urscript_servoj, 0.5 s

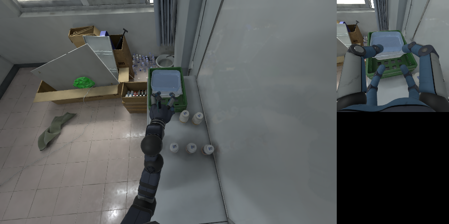R joints -19 7 129 -14 -66 143, 473 207 1314, 85 39 -36, 9 -78 -62, 63, tips 0 -40 146, 39 0 146, 0 39 146, -39 0 146. Torso joints 645. Base. Head 34 66. Camera 249 34 1792, 34 23 -91, 56 -83 0
servoj([-0.3330, 0.1143, 2.2549, -0.2394, -1.1593, 2.4878])
rq_move(148)
set_thumb([0.000, -0.040, 0.146])
set_index([0.039, 0.000, 0.146])
set_middle([0.000, 0.039, 0.146])
set_ring([-0.039, 0.000, 0.146])
set_torso([0.645])
set_base([0.000, 0.000, 0.0000])
set_head([0.5998, 1.1490])

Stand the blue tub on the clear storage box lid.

servoj([-0.3747, 0.0504, 2.3353, -0.0686, -1.1667, 2.3540])
set_thumb([0.000, -0.039, 0.146])
set_middle([0.000, 0.040, 0.146])
set_base([0.000, 0.000, 0.0001])
set_head([0.5980, 1.1491])
